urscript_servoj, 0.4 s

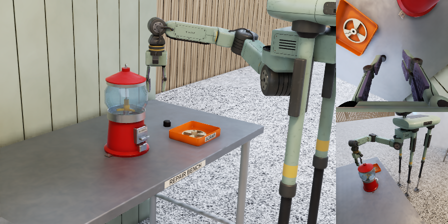R joints 47 100 -80 93 -79 99 -78, 754 12 196, 0 0 -100, 81 59 0, 46. Torso joints 611. Base. Camera -368 1381 645, 58 -76 -30, -79 -62 2
servoj([0.8128, 1.7497, -1.4015, 1.6315, -1.3774, 1.7236, -1.3554])
rq_move(156)
set_torso([0.611])
set_base([0.000, 0.000, 0.0000])

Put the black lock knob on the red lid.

servoj([0.9235, 1.6317, -1.5036, 1.6531, -1.5071, 1.6349, -1.6751])
